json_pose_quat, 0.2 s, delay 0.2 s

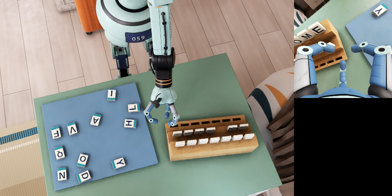R 538 -28 101, 65 -15 -75, -71 -47 -52, 46, tips 0 -31 132, 27 15 133, -27 16 133. Base. Camera 939 -200 1291, -39 10 -91, 26 97 0
{"arm": {"position": [0.538, -0.028, 0.101], "rotation": [0.119, -0.790, 0.499, -0.335], "gripper": 0.046, "thumb": [0.000, -0.031, 0.132], "index": [0.027, 0.015, 0.133], "middle": [-0.027, 0.016, 0.133]}, "base": [0.000, 0.000, 0.000]}

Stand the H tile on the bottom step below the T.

{"arm": {"position": [0.514, -0.075, 0.089], "rotation": [0.131, -0.683, 0.699, -0.167], "index": [0.026, 0.015, 0.133], "middle": [-0.027, 0.016, 0.132]}}
